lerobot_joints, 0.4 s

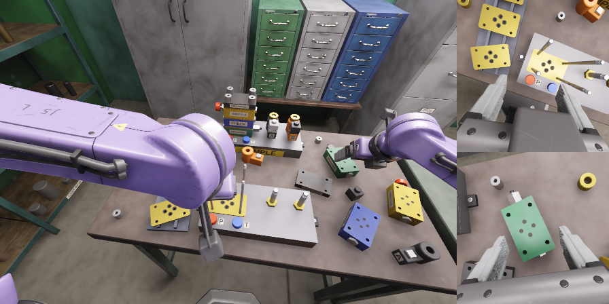R joints 81 78 105 117 -80 -90 -111, 534 -343 69, 47 -2 -88, -5 -100 0, 77. L joints 146 34 78 134 -34 -95 129, 320 64 175, 35 4 -94, 13 -99 0, 78. Torso joints 642. Base. Camera 129 6 516, 67 5 -74, 8 -100 0
{"right_j1.pos": 81.3, "right_j2.pos": 78.0, "right_j3.pos": 105.5, "right_j4.pos": 116.8, "right_j5.pos": -80.2, "right_j6.pos": -90.5, "right_j7.pos": -110.5, "right_grip.pos": 82, "left_j1.pos": 146.3, "left_j2.pos": 34.3, "left_j3.pos": 77.8, "left_j4.pos": 134.0, "left_j5.pos": -33.8, "left_j6.pos": -94.8, "left_j7.pos": 128.6, "left_grip.pos": 83, "t1.pos": 641.6, "forward.pos": 0.0, "left.pos": 0.0, "turn_left.pos": 0.0}

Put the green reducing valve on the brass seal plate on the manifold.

{"right_j1.pos": 84.3, "right_j2.pos": 70.9, "right_j3.pos": 102.7, "right_j4.pos": 114.5, "right_j5.pos": -81.7, "right_j6.pos": -104.5, "right_j7.pos": -80.4, "right_grip.pos": 82, "left_j1.pos": 148.1, "left_j2.pos": 36.9, "left_j3.pos": 82.7, "left_j4.pos": 116.1, "left_j5.pos": -15.0, "left_j6.pos": -111.5, "left_j7.pos": 111.0, "left_grip.pos": 83, "t1.pos": 641.9, "forward.pos": 0.0, "left.pos": 0.0, "turn_left.pos": 0.0}
